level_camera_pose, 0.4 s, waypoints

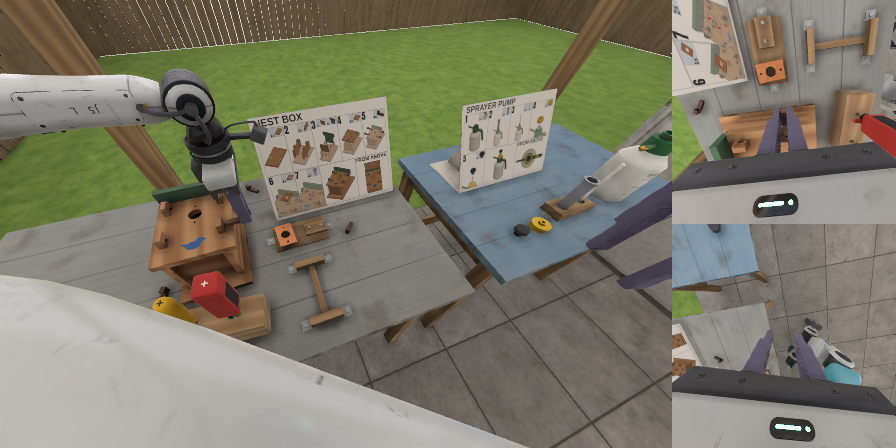R 340 236 132, 0 100 0, 2 0 -100, 40. L -214 400 342, 0 100 0, 34 0 -94, 11. Base. Head 17 52. Camera 564, 0 78 62, 100 0 0
R585559283500600500502500400040 L447600336500600500534500406011 B500500500 E500500

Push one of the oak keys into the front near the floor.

L446601335500600500534500406000
